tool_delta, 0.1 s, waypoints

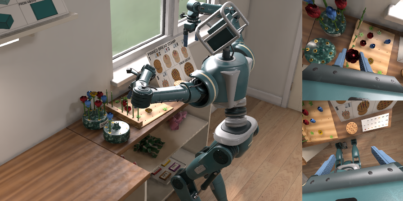R 243 838 2074, 0 100 0, 61 0 79, 110. L -91 1040 1799, -42 85 31, 59 -1 81, 38. Base. Camera 1229, 1 51 86, 100 -1 0

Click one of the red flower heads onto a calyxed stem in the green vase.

R500500500 L515474460511499482490 B499500500
